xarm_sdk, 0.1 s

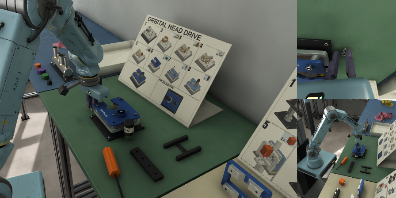R 375 340 25, 0 0 -100, -45 89 0, 18. Base. Camera 221 -458 542, 36 77 -52, 92 -40 5
arm.set_servo_cartesian([375.4, 339.9, 25.3, -179.9, -0.1, -153.2])
arm.set_gripper_position(211)
base.move(0.0, 0.0, 0.0)

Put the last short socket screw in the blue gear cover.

arm.set_servo_cartesian([375.1, 340.1, 25.6, -179.9, -0.1, -153.2])
arm.set_gripper_position(175)
